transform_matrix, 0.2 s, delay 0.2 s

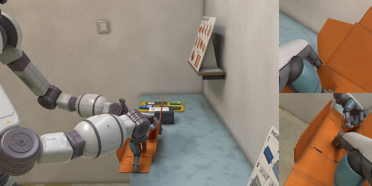R 671 -179 757, 4 0 -100, 27 96 1, 119, tips 21 -44 130, 30 159 130, 6 160 131. L 779 32 805, 17 -89 -42, -98 -19 0, 25, tips 21 -26 153, 22 -89 155, 8 -55 93. Base. Camera 504 -1457 1388, 14 96 -24, 99 -15 -3
right matrix: -0.963 0.266 0.038 0.671 0.267 0.964 -0.002 -0.179 -0.037 0.008 -0.999 0.757; gripper: 0.119; thumb: 0.021 -0.044 0.130; index: 0.030 0.159 0.130; middle: 0.006 0.160 0.131
left matrix: 0.076 -0.982 0.175 0.779 -0.410 -0.191 -0.892 0.032 0.909 -0.004 -0.417 0.805; gripper: 0.025; thumb: 0.021 -0.026 0.153; index: 0.022 -0.089 0.155; middle: 0.008 -0.055 0.093
base: 0.000 0.000 0.000

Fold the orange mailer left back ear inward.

right matrix: -0.968 0.251 0.006 0.667 0.251 0.966 -0.058 -0.182 -0.021 -0.054 -0.998 0.743; thumb: 0.022 -0.044 0.131; index: 0.030 0.160 0.130; middle: 0.009 0.146 0.138
left matrix: 0.078 -0.982 0.175 0.780 -0.411 -0.191 -0.892 0.024 0.909 -0.002 -0.418 0.802; gripper: 0.018; thumb: 0.022 -0.031 0.153; index: 0.023 -0.082 0.154; middle: 0.009 -0.054 0.091
